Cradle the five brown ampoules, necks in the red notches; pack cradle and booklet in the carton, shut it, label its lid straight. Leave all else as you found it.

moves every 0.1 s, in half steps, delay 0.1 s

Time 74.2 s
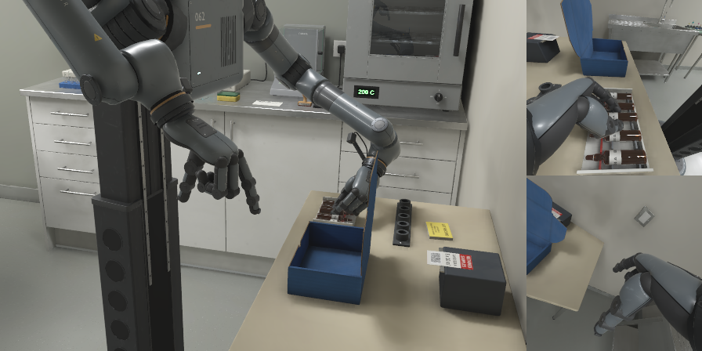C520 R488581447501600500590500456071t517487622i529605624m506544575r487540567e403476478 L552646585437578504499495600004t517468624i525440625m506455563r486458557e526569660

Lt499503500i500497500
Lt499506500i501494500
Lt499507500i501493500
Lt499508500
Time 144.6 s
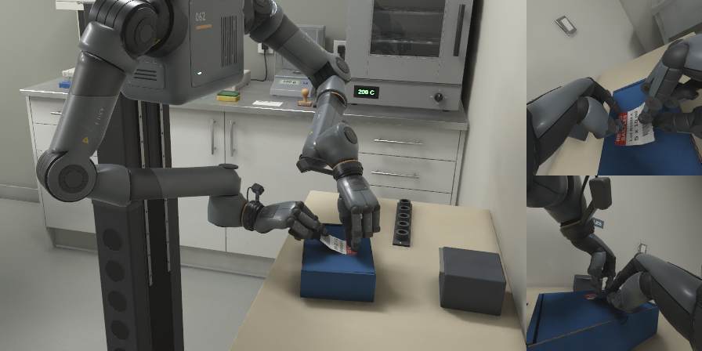C520 R536629517584553490536431437000t516537623i524548624m506545567r487542560e414588494 L552631513506599484469517594005t518470624i525440625m506456575r487460567e549566631

R500498500t500498500i500503501
R501498498t500498500i500505501
R501498496t501494500i501509501m500500502r500500501
R500498494t501490500i501513500m500499505r500499504
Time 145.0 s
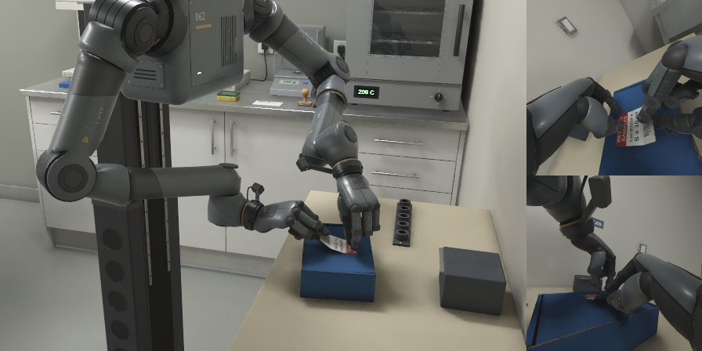C520 R536629517584553490536431437000t516535623i524550625m506545566r487542560e414588494 L552631513506599484469517594004t517469624i525440625m506456575r487460567e549566631

R500496494t501489500m500500506r500499505
R501496496t501490500m500500505r500499505
R501496496m500500504
Ri500501500
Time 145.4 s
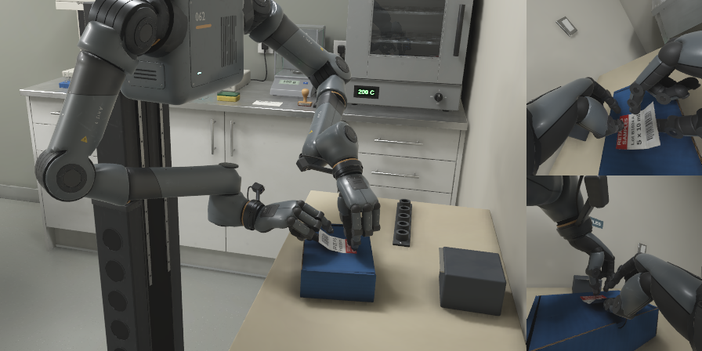C520 R536628516584553490536431437013t517523623i525562625m506544573r487541565e414588493 L552631513506599484469517594004t517469624i525440625m506456575r487460567e549566631

Rr500500501
Rt500500501
Rt500502501
Rt500503501
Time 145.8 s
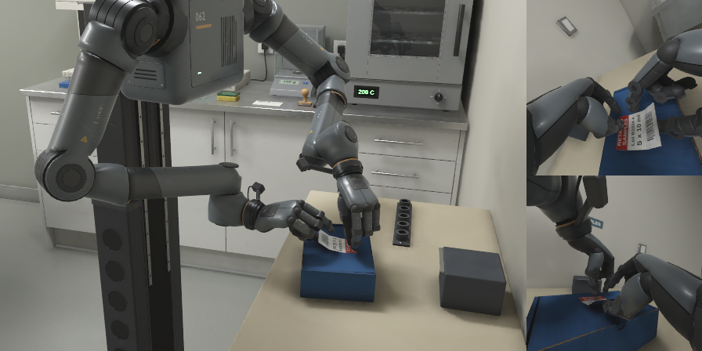C520 R537628516584553490536431437015t517521623i525562625m506544575r487541566e414588493 L552631513506599484469517594004t517469624i525440625m506456575r487460567e549566631

Rt500503500
Rt500503500
Rt500503500
L498502499
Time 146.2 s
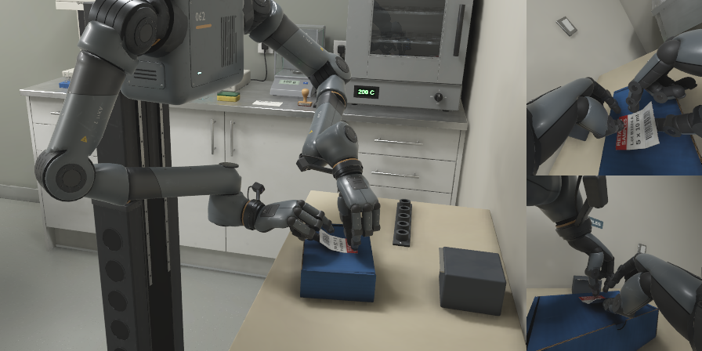C520 R537628516584553490536431437012t517525624i525562625m506544575r487541567e414588493 L552631513506599484469517594004t517469624i525440625m506456575r487460567e549566631

L494508500
L493512502
Rt500501499 L496512501
hold
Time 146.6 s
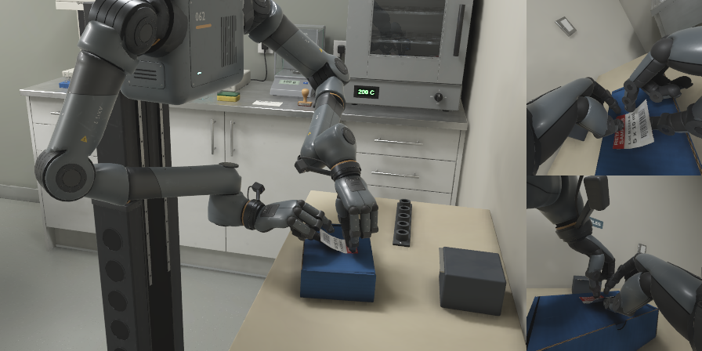C520 R536628516584553490536431437010t517527624i525562625m506544575r487541567e414588493 L551632513506598484469517594003t517468624i525440625m506456575r487460567e548567631

R501500498t499500499
L502510501
hold
R498500499
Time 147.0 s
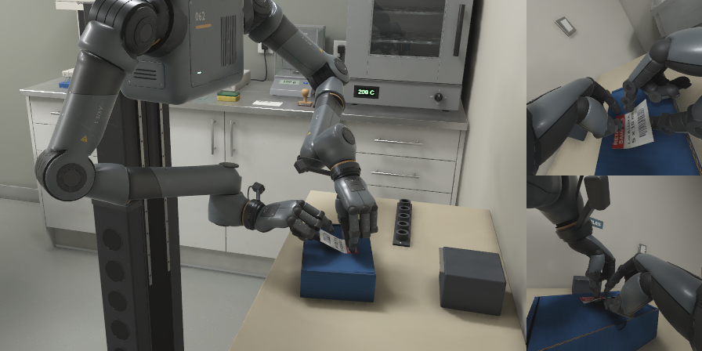C520 R537628516584553490536431437010t517526623i525562625m506544575r487541567e414588493 L550632513506598484469517594003t517467624i525440625m506456575r487460567e548567631

hold
R496500499 Lt501502500
R496500501
R494500500t500500501
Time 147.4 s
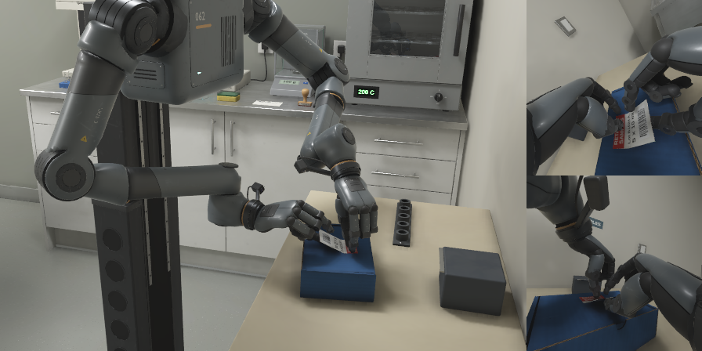C520 R536628516584553490536431437011t516526623i525562625m506544575r487541567e414588493 L551632513506599484469517594003t517467623i525440625m506456575r487460567e548567631

L500510500
R494498500t501500500
hold
R496500501 Lt500502501
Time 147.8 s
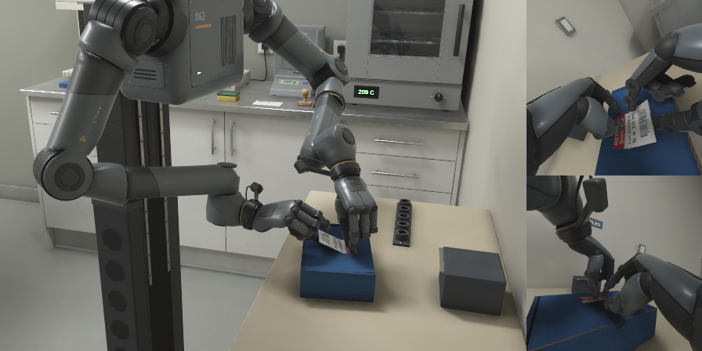C520 R535628516584553490536431437011t516526624i525562625m506544575r487541567e413588493 L550632513506599484470517594003t517468623i525440625m506456575r487460567e548567631

R494500500t500501500
Rt500502500
R498500499t500503500
R498500499t500504500
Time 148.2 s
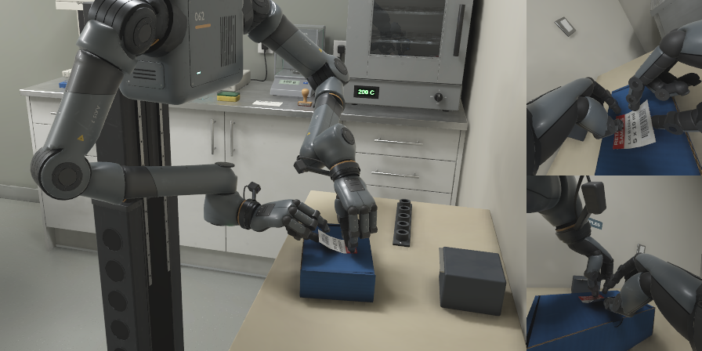C520 R534628516584553490536431437009t517527624i525562625m506544575r487541567e412587493 L550632513506598484470517594003t517468623i525440625m506456575r487460567e548567630

R498502499
R498502499
R498500499
R498500499
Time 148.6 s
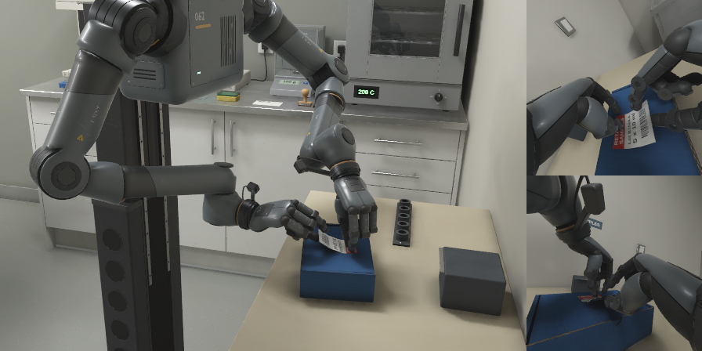C520 R533628516584553490536431437006t517530624i525562625m506544575r487541567e412587493 L550632513506598484470517594003t517468623i525440625m506456575r487460567e548567630

R498500499
R496500499 Lt500503501
R496500499
hold
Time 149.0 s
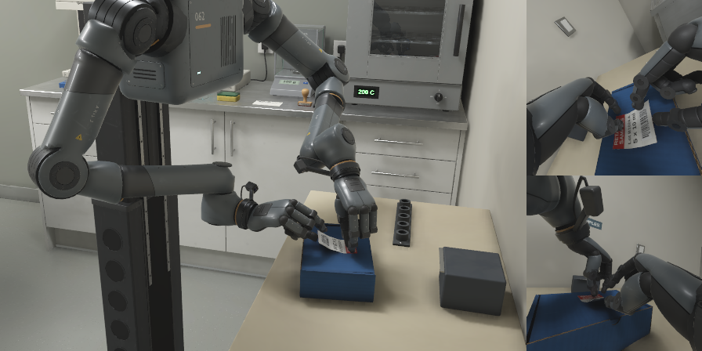C520 R533628516584553490536431437006t517530624i525562625m506544575r487541567e411587493 L550632513506598484470517594003t517468623i525440625m506456575r487460567e548567630

R498502499
R497502501
R497500501
R498500499
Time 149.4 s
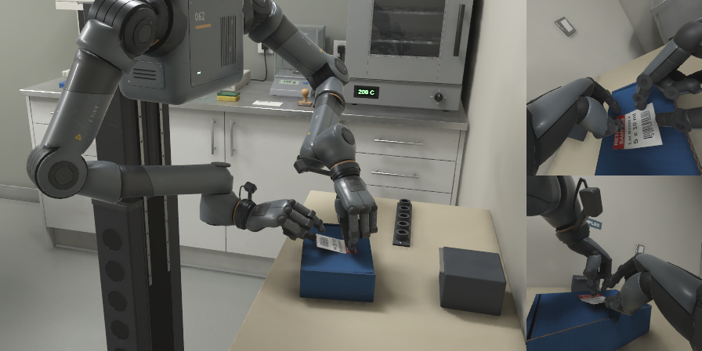C520 R532628517584553490536431437006t517530624i525562625m506544575r487541567e411586493 L550632513506598484469517594003t517468624i525440625m506456575r487460567e548567630

R498500499
R498500499
R498500499
R496502499
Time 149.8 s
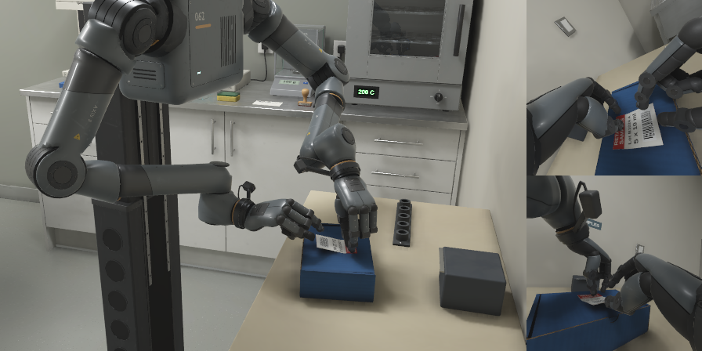C520 R531628517584553490536431437006t517531624i525562625m506544575r487541567e410586493 L550632513506598484469517594003t517468624i525440625m506456575r487460567e548567630

hold
R498500499
R496500499
R496500499
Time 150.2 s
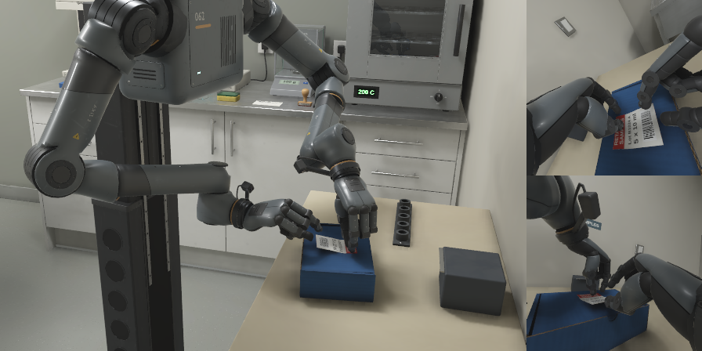C520 R530628517584553490536431437006t517531624i525562625m506544575r487541567e410586493 L550632513506598484469517594003t517468624i525440625m506456575r487460567e548567630

R496502499
R496502499 Lt500504501
R496500501
R497500501
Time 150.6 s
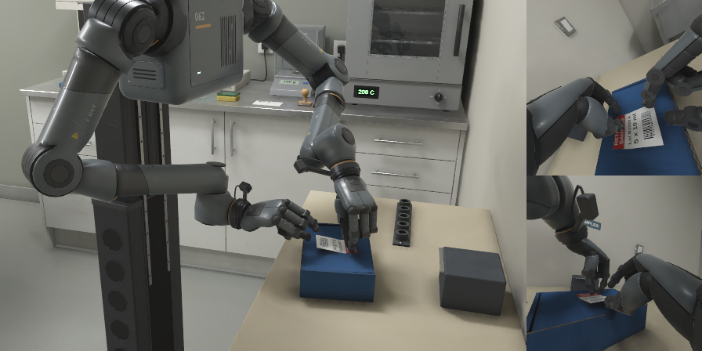C520 R529628517584553490536431437006t517531624i525562625m506544575r487541567e409585492 L550632513506598484470517594003t517468624i525440625m506456575r487460567e548567630

R498500499
R496500499
R496500499
R498502499
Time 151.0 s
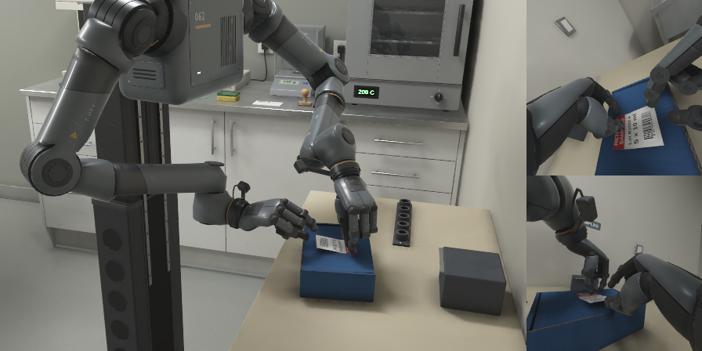C520 R528628517584553490536431437006t517531624i525562625m506544575r487541567e408585492 L550632513506598484470517594003t517468624i525440625m506456575r487460567e548567630

R500500500
R500500500
hold
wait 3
R503502497
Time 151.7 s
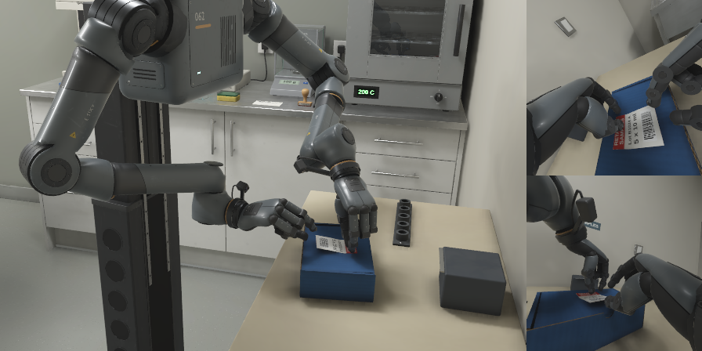C520 R528628517584553490536431437006t517531624i525562625m506544575r487541567e408585492 L550632513506598484470517594003t517468624i525440625m506456575r487460567e548567630

Lt501504501
R503500499
hold
hold
R487496495t500497500i501503500
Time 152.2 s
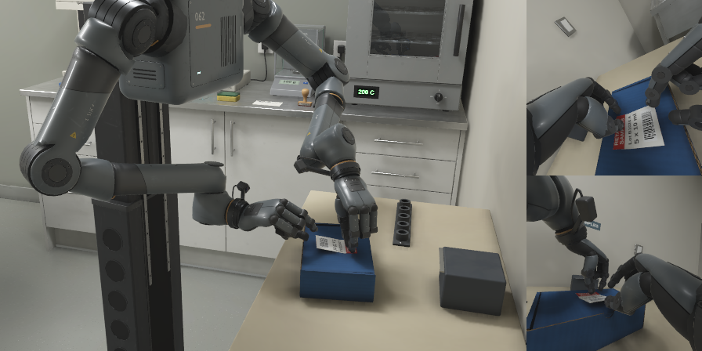C520 R528628517584553490536431437006t517531624i525562625m506544575r487541567e408585492 L550632513506598484469517594003t517468624i525440625m506456575r487460567e548567630

R471492487t500493500i501507500
R461486471e471470468
R459480455 L501510503t500504501
R458478447 L501500503e504494501
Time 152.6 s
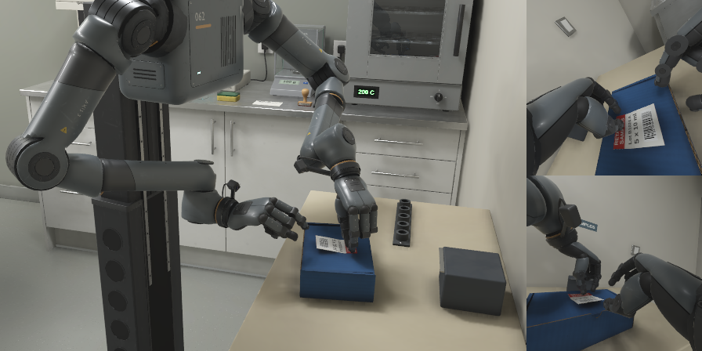C520 R521625513584553490536431437015t517525624i525568625m506544575r487541567e404581489 L550632513506598484470517594003t517468624i525440625m506456575r487460567e548567630

R459478447 L497490503e506490502
R466482458 L483488505t499503500
R474486472 L471494509t499498499
R486492485 L480510510
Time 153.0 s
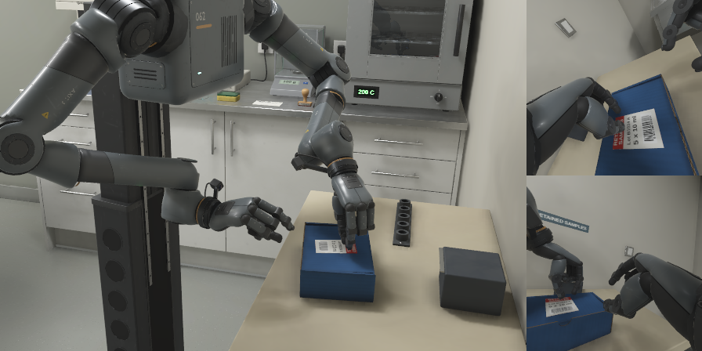C520 R513621502584553490536432437016t517524624i526569625m506544575r487541567e397571481 L548630513505599484469517594007t517471624i525440625m506456575r487460567e549566631

L492520504t500497499
L500516500t500498500
hold
L503510499t501499500
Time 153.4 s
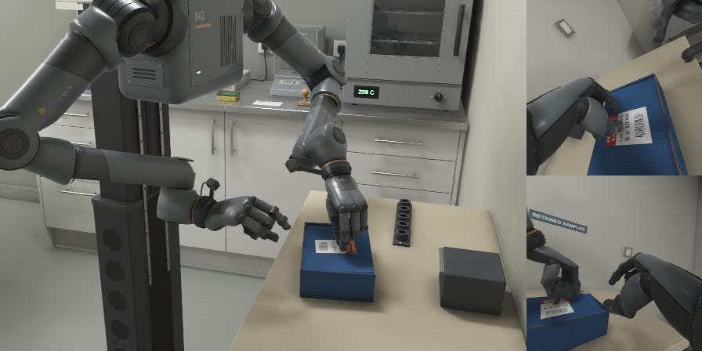C520 R512620501584553490536431437016t517524624i526569625m506544575r487541567e396569479 L546632514506598484469517594004t516469623i525440625m506456575r487460567e547568632

Lt501499500
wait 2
R503500499502500501500 Lt502499500
L503508499
L501498498
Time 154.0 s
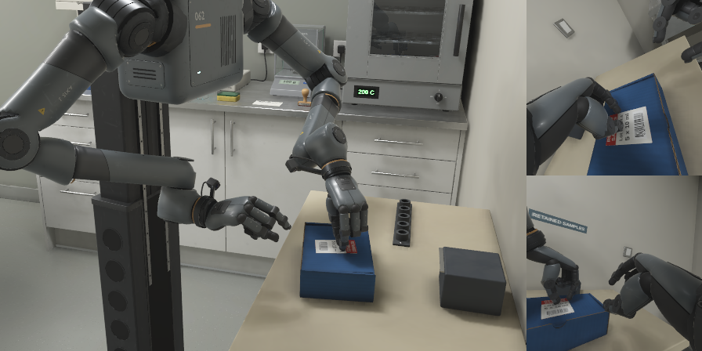C520 R512620501584553490536432436016t517524624i526569625m506544575r487541567e396569480 L546632514506599484469517594004t516468623i525440625m506456575r487460567e547568632

L497488497
L481486500
R498500499 L466496505t499500500
L473512505t499501500
